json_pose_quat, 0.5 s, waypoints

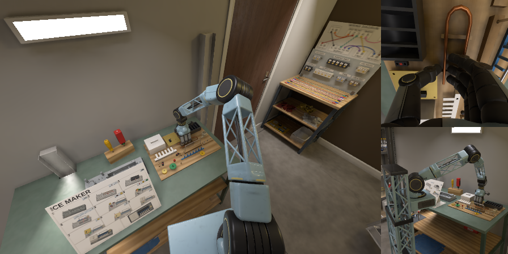R 794 54 38, -5 -1 -100, -95 -31 5, 13, tips 0 -19 176, 30 17 178, 0 17 178, -30 17 178. Base. Camera 20 183 929, 71 -17 -69, -24 -97 0
{"arm": {"position": [0.794, 0.054, 0.038], "rotation": [0.017, 0.809, -0.587, -0.016], "gripper": 0.013, "thumb": [0.000, -0.019, 0.176], "index": [0.030, 0.017, 0.178], "middle": [0.000, 0.017, 0.178], "ring": [-0.030, 0.017, 0.178]}, "base": [0.000, 0.000, 0.000]}

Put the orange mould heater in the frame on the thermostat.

{"arm": {"position": [0.794, 0.054, 0.035], "gripper": 0.007, "thumb": [0.000, -0.015, 0.176], "index": [0.030, 0.013, 0.178], "middle": [0.000, 0.013, 0.178], "ring": [-0.030, 0.013, 0.178]}}
